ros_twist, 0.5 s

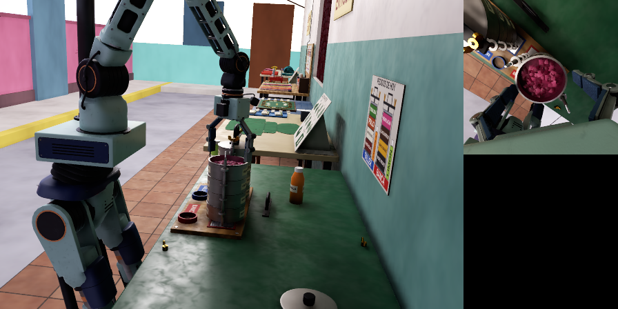R 378 115 215, 0 1 -100, 82 -57 -1, 138. Base. Camera 540 -1150 548, -12 96 -25, 99 13 5

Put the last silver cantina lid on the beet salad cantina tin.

twist: {linear: {x: 0.087, y: -0.084, z: 0.061}, angular: {x: -0.01, y: 0.00, z: -0.04}}
gripper: {position: 0.098}
cmd_vel: {linear: {x: 0.000, y: 0.000}, angular: {z: 0.000}}
